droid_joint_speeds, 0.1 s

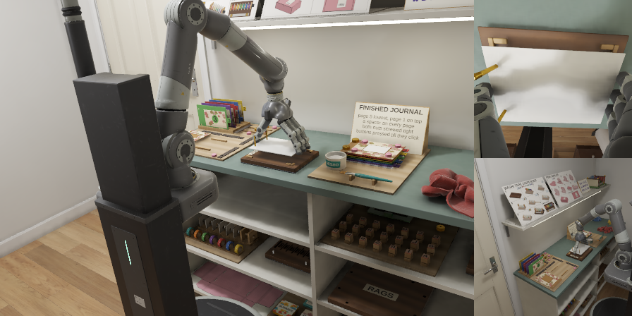R joints 0 15 -12 116 -12 57 61, 511 -88 880, 0 -1 -100, -1 -100 1, 152, tips 0 -106 168, 30 103 170, 0 103 170, -30 103 170. Torso joints 632. Base. Camera -722 -909 1435, 71 60 -37, 61 -79 -11

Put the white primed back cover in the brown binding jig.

[0.00, 0.09, 0.01, 0.05, 0.08, -0.17, 0.03, 0.00, 0.000, 0.000, 0.000, 0.000, 0.000, 0.000, 0.000, 0.000, 0.000, 0.000, 0.000, 0.000, 0.000, 0.000, 0.000, 0.00]
